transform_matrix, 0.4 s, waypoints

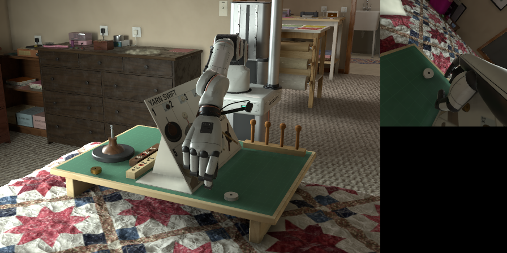R 918 247 802, 0 -1 -100, 97 24 0, 28, tips 23 32 155, 23 102 156, 9 61 105, -14 56 93, -30 55 84. Base. Camera 2002 694 1348, -86 -41 -30, -43 90 0
matrix: -0.238 0.971 -0.001 0.918 0.971 0.238 -0.008 0.247 -0.007 -0.003 -1.000 0.802; gripper: 0.028; thumb: 0.023 0.032 0.155; index: 0.023 0.102 0.156; middle: 0.009 0.061 0.105; ring: -0.014 0.056 0.093; little: -0.030 0.055 0.084
base: 0.000 0.000 0.000

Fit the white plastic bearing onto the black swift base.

matrix: -0.231 0.973 0.000 0.918 0.973 0.231 -0.007 0.245 -0.006 -0.002 -1.000 0.802; middle: 0.009 0.061 0.106; ring: -0.015 0.057 0.094; little: -0.031 0.055 0.084
base: 0.001 0.024 0.000
